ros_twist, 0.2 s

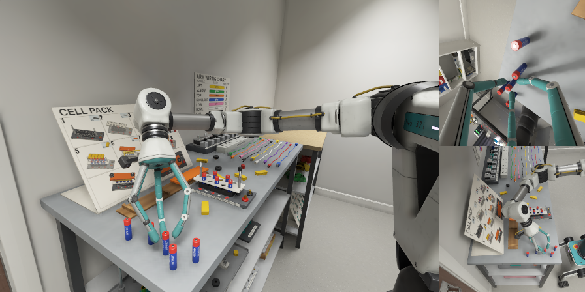R 493 117 41, -41 41 -82, -33 -90 -29, 28, tips 0 -20 199, 18 10 199, -18 10 199. Base. Camera 278 393 325, 35 -90 -27, -93 -37 5

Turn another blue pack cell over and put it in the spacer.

twist: {linear: {x: 0.000, y: 0.000, z: 0.000}, angular: {x: 0.00, y: 0.00, z: 0.00}}
gripper: {position: 0.020}
thumb: {thumb_x: 0.000, thumb_y: 0.021, thumb_z: 0.000}
index: {index_x: -0.015, index_y: -0.007, index_z: 0.000}
middle: {middle_x: 0.013, middle_y: -0.008, middle_z: 0.000}
cmd_vel: {linear: {x: 0.000, y: 0.000}, angular: {z: 0.00}}
